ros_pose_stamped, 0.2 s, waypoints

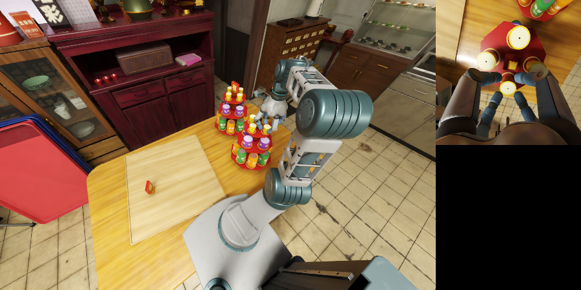R 330 -347 1048, 1 0 -100, -46 -89 0, 42, tips 0 -31 158, 30 0 157, 0 30 157, -30 0 158. Base. Camera 5 124 1545, 54 -32 -78, -51 -86 0
pose: {position: {x: 0.3300, y: -0.3467, z: 1.0479}, orientation: {x: -0.972, y: 0.236, z: -0.002, w: 0.001}}
gripper: {position: 0.0419}
thumb: {thumb_x: 0.0000, thumb_y: -0.0308, thumb_z: 0.1578}
index: {index_x: 0.0301, index_y: 0.0000, index_z: 0.1574}
middle: {middle_x: 0.0000, middle_y: 0.0301, middle_z: 0.1574}
ring: {ring_x: -0.0303, ring_y: 0.0000, ring_z: 0.1575}
base: {forward: 0.0000, left: 0.0000, turn_left: 0.000}

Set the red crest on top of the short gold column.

pose: {position: {x: 0.3311, y: -0.3427, z: 1.0748}, orientation: {x: -0.972, y: 0.236, z: -0.002, w: 0.001}}
gripper: {position: 0.0432}
thumb: {thumb_x: 0.0000, thumb_y: -0.0318, thumb_z: 0.1578}
index: {index_x: 0.0311, index_y: 0.0000, index_z: 0.1574}
middle: {middle_x: 0.0000, middle_y: 0.0311, middle_z: 0.1574}
ring: {ring_x: -0.0313, ring_y: 0.0000, ring_z: 0.1575}
base: {forward: 0.0003, left: 0.0000, turn_left: 0.000}
